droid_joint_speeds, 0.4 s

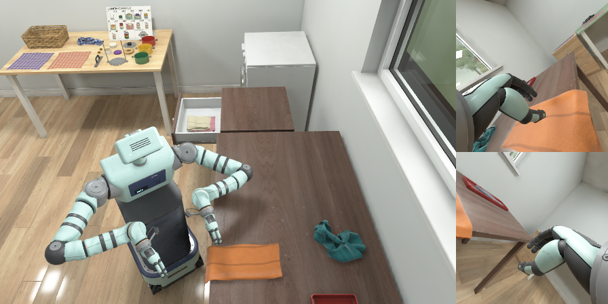R joints 94 69 -75 134 49 -94 128, 568 -122 906, 49 11 -86, 87 0 50, 31, tips 13 18 104, 17 61 105, 3 61 105. L joints 71 60 -48 134 49 -103 112, 568 125 906, 50 -11 -86, -87 1 -50, 30, tips 12 -18 105, 18 -60 106, 3 -61 105. Torso joints 120. Base. Camera 1248 -199 2169, -62 37 -70, 54 84 -3

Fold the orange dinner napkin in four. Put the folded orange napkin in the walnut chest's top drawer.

[0.00, 0.00, 0.00, -0.01, -0.01, 0.01, -0.01, 0.61, 0.000, 0.000, 0.000, 0.000, 0.000, 0.000, 0.000, 0.000, 0.000, 0.00, 0.00, 0.00, -0.01, -0.01, 0.01, -0.01, 0.62, 0.000, 0.000, 0.000, 0.000, 0.000, 0.000, 0.000, 0.000, 0.000, 0.000, 0.029, -0.247, 0.465]
